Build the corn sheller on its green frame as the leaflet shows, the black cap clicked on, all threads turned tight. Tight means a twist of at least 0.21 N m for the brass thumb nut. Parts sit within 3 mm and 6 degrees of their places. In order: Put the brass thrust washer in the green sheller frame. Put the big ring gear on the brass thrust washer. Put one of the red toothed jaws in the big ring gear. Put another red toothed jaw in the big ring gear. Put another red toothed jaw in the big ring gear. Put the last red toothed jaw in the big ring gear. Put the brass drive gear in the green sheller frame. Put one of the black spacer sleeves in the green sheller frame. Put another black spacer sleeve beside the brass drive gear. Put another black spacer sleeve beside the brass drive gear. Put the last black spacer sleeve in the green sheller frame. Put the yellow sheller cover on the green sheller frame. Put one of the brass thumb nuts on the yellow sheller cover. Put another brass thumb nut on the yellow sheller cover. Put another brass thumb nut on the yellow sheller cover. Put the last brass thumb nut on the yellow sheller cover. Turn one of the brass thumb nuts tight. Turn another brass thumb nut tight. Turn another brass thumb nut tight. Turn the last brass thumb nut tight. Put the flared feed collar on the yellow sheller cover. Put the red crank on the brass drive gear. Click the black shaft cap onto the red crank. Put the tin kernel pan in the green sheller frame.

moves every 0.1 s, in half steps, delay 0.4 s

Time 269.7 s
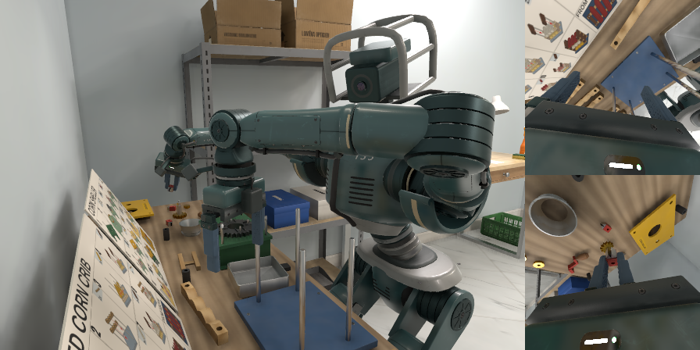C513 R418577534474584548404472497018e486533561 L487568383500600501557500582110e553513345

B502500441
B502500448
B501500461
R501498498501500498500 B501500479
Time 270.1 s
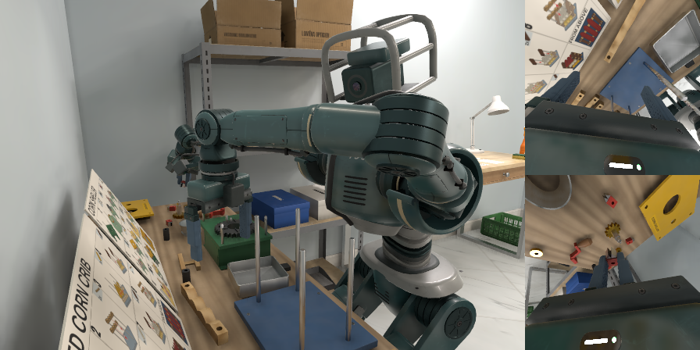C513 R427577552480584550404473508018e496533569 L478568394500600501566499575110e541513348

R501498498
hold
hold
hold
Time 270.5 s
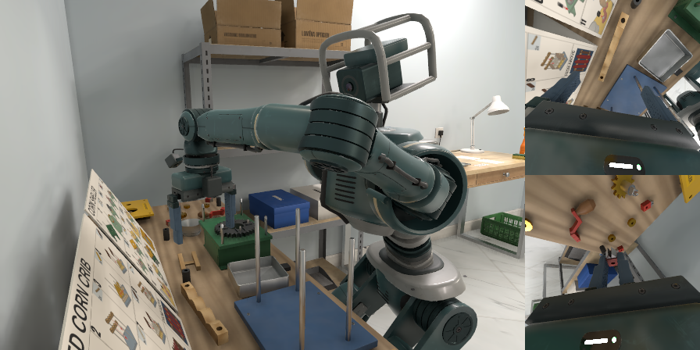C513 R441577573488584552406473522018e513533580 L469568409500600500576500565110e523513355

hold
R503500495
R512500472499494497500
R523502446500486493500
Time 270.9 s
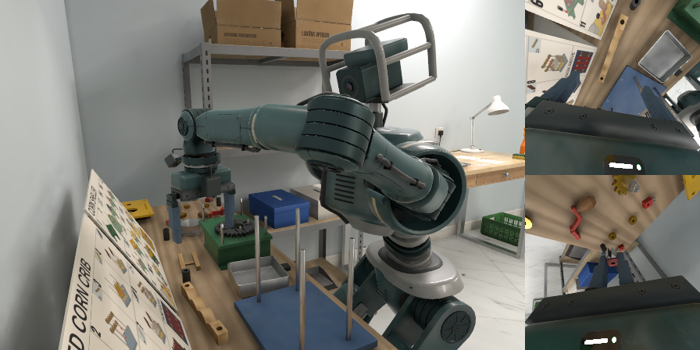C513 R441577572488584553406473522018e513533580 L469568408500600500576500565110e522513355

R532502423501480491500
R539504411502478489500
R542504406500478488500
R541504403500476488500e476480478
